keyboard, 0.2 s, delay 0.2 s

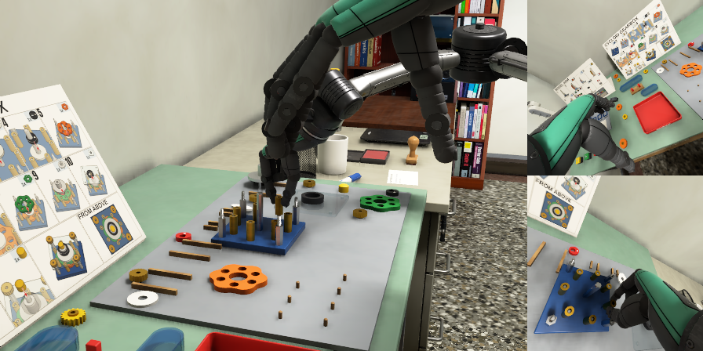R 30 339 1014, -1 100 2, -76 -1 65, 2, tips 15 34 124, 16 57 126, 6 45 63, -10 43 56, -22 41 51. L 74 101 434, 0 100 0, 98 0 -22, 96, tips 15 12 123, 21 -106 124, 4 -106 125, -13 -107 122, -28 -104 102. Base. Camera 408, 0 28 96, 100 -1 0

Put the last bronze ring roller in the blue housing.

R> f4 x2
